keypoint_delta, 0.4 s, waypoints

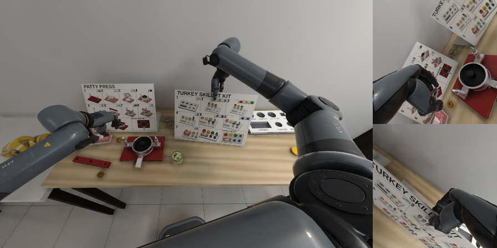R 148 386 541, -3 88 -48, 6 48 87, 0, tips 17 37 123, 24 51 125, 6 50 125, -14 43 56. L -348 443 363, -23 96 14, -38 5 -92, 32, tips 16 -23 123, 26 -71 124, 6 -71 124, -13 -40 67. Base. Camera 644, 0 74 67, 100 0 0

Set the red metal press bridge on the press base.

R502506519500501500500500500t505531485i499482492m500486492r500500500 L500500500t500501500i500500500r500500500 B500500500
